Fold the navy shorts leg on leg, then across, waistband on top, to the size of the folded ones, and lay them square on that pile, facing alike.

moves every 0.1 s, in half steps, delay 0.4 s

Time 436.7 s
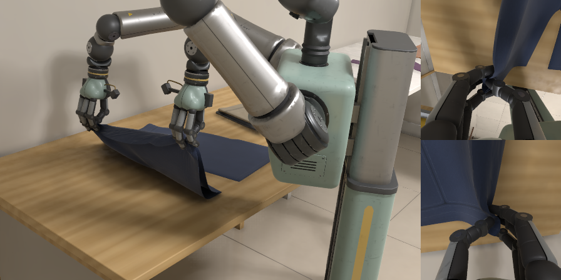C524 R420660631492599489439486422001t500498640i523505644m500516648r477502643e499575654 L492638559492599489560513579000t500499640i523500643m500482648r477504640e492542496

hold
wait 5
B499498500
B496491500
B490480500
B484468500
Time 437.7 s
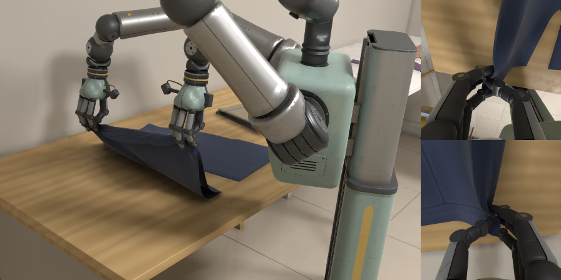C524 R420660631492599489439487422001t500498640i523505644m500516648r477502643e499576654 L492638559492599489560513579000t500499640i523500643m500482648r477504640e492542496

B479457500
B476449500
B475447500
B474446500
B474447500
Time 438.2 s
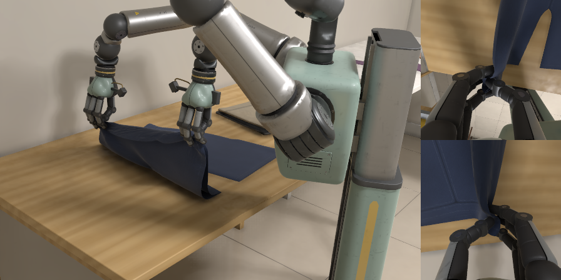C524 R425660636492599490439487421001t500498640i523505644m500516648r477502643e505575661 L497638565493599490560513579000t500499640i523500643m500482648r477504640e497542503

B476451500
L504498498500500502500 B480458500
B484466500
R500500496 B489478500
B495491500
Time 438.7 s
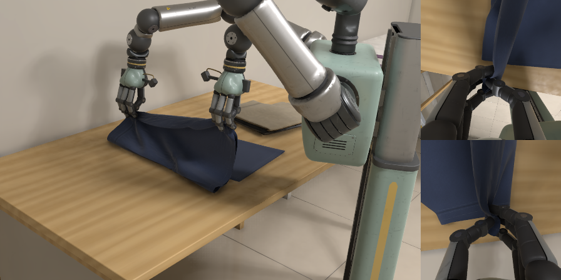C524 R445660663492599489440487421001t500498640i523505644m500516648r477502643e524576686 L517638592493599489560513579000t500499640i523500643m500482648r477504640e517542528

hold
hold
hold
hold
hold
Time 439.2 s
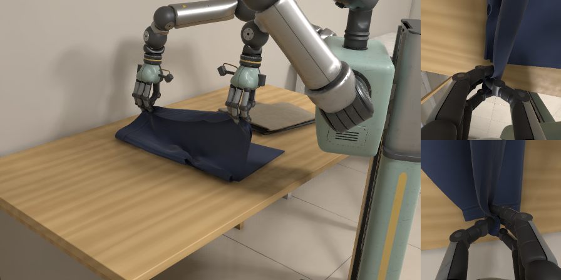C524 R456660678492599489440486422001t500498640i523505644m500516648r477502643e535576700 L528638606492599489560514579000t500499640i523500643m500482648r477504640e527542542

hold
hold
hold
hold
hold
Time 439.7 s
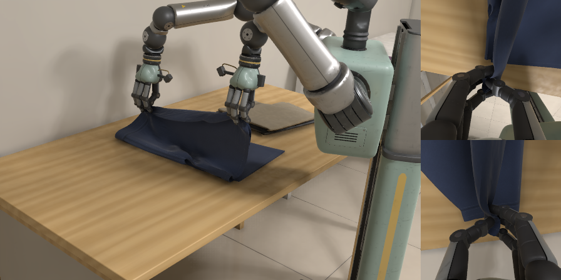C524 R456660677492599489439486422001t500498640i523505644m500516648r477502643e535576700 L528638605492599489560514579000t500499640i523500643m500482648r477504640e527541542

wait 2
R502498498
R500498496 B499499500
R497498492 B498497500
R497498490 B498495500
R495498489 B497493500
R491498487 B496492500
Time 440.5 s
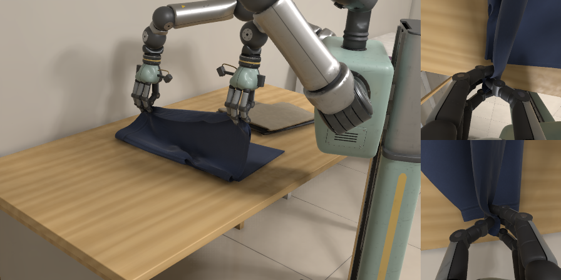C524 R455660677492599489440487422001t500498640i523505644m500516648r477502643e535576700 L528638605492599489560514579000t500499640i523500643m500482648r477504640e527541542

R490498483 B495490500
R490498481 B495489500
R488498479 B495488500
R485498477m500478491 B494488500
R483498474 B493487500
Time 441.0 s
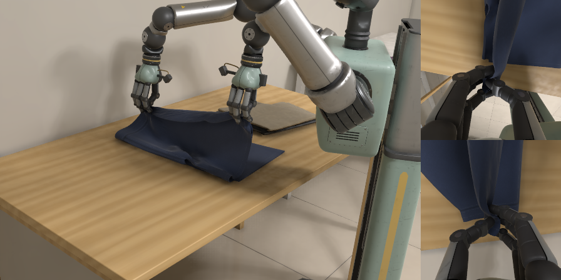C524 R455660676492599489440487421001t500498640i523505644m500516648r477502643e535576699 L529638608492599489560514579000t500499640i523500643m500482648r477504640e529541545

R483498474 B493486500
R485498475 B493486500
R485500475 B493485500
R483498474 B493485500
R483498476 B494486500
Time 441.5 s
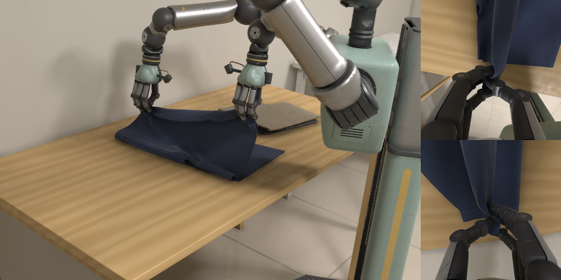C524 R455660676492599489439487422001t500498640i523504644m500516648r477502643e536578697 L534638614492599489560514579000t500499640i523500643m500482648r477504640e534541550

R485498475 B494487500
R485498475 B494487500
R487498477 B494488500
R490498481 B494489500
R492498485 B495491500
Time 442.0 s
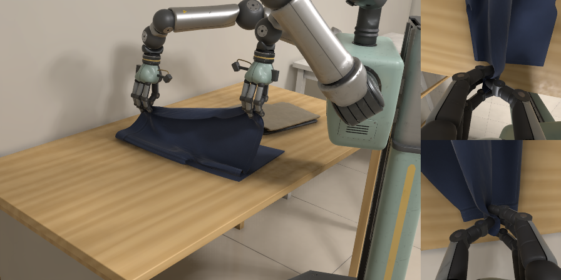C524 R455660676492599489440487422001t500498640i523504644m500516648r477502643e537581692 L539638620492599489560514579000t500499640i523500643m500482648r477504640e539541557

R495498487 B496492500
R495500487 B497493499
R497500492 B498495500
R500498496 B499497500
R500498496
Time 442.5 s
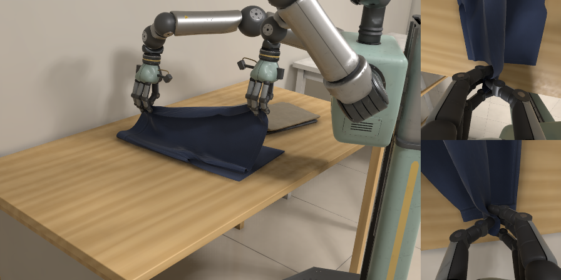C524 R455660676492599489440486422001t500498640i523504644m500516648r477502643e539586687 L544638626492599489560514579000t500499640i523500643m500482648r477504640e543541563

hold
hold
hold
hold
R506498501
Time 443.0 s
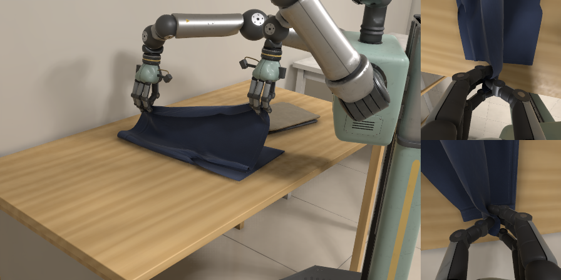C524 R455660676492599489439486422001t500498640i523504644m500516648r477502643e541588685 L545638628492599489560514579000t500499640i523500643m500482648r477504640e545541565

L502500502
R504502504 L507504505
R505504506498500502500 L511510511498500502500
R507506507496500502500 L514514515
R509506509496500502500 L516518518496500502500
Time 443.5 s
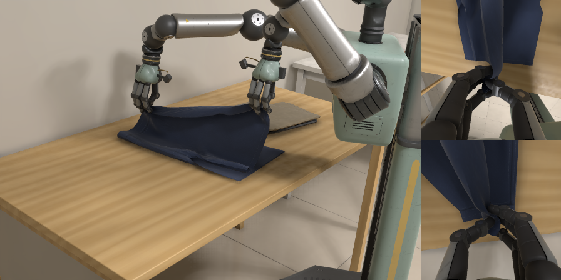C524 R455660676492599489439487422001t500498640i523504644m500516648r477502643e541588685 L545638628492599489560514579000t500499640i523500643m500482648r477504640e545541565

R509508509496500502500 L516520520496500502500
R507508507496500504500 L516522520496500502500
R507508507496500504500 L516522520496502502500
R507510509496500504500 L518526520496502504500
R507510509496500502500 L518528520496500504500
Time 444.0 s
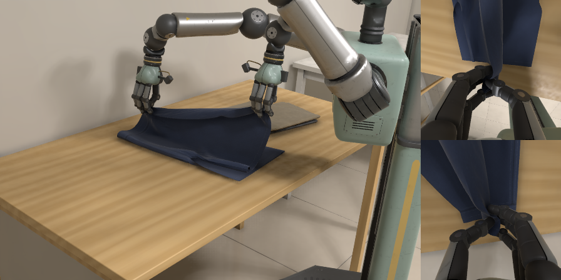C524 R456662677491599487440484422001t500498640i523504644m500516648r477502643e541587689 L547642632490599487559516579000t500499640i523500643m500482648r477504640e544542571

R507510507494500503500 L518530520496500504500
R505512508494500505500 L516532518496500502500
R505512508496500504500 L516532518496500502500
R505510508496500504500 L516532516496500504500i500507496
R505510506494500505500 L514534517496502504500
